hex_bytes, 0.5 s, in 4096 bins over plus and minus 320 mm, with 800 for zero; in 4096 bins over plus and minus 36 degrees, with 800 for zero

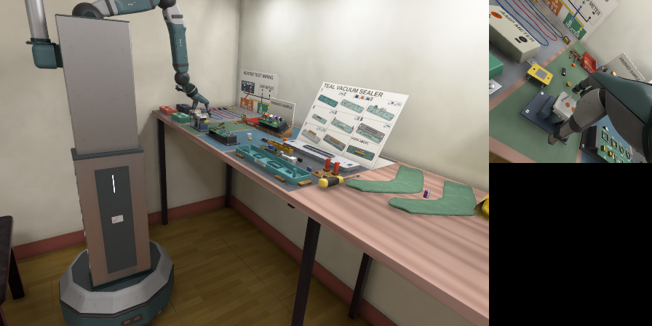R -217 358 1605, 0 100 0, 84 0 54, 69, tips 15 -10 123, 15 105 124, 6 43 74. Base. Camera 428, 2 36 93, 100 -6 0

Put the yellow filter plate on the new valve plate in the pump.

7FE8006C88008008009358018477F98017AA7FF800800800800800800
